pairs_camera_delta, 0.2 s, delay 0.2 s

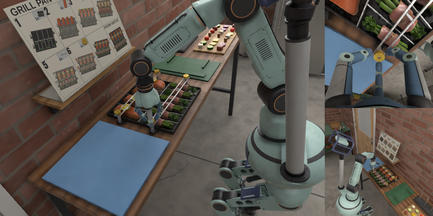R -46 47 955, 10 78 62, 92 16 -35, 36, tips 0 -26 146, 23 13 147, -23 13 146. Base. Camera 692, -10 -78 -62

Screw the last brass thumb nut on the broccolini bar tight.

position x=+0 y=+0 z=+0 rotation rx=-1.4 ry=-11.4 rz=-9.1 grip=+1 thumb thumb_x=+0 thumb_y=+0 thumb_z=-1 index index_x=+0 index_y=+1 index_z=-1 middle middle_x=+0 middle_y=+0 middle_z=-1 | base forward=+0 left=+0 turn_left=+0.0
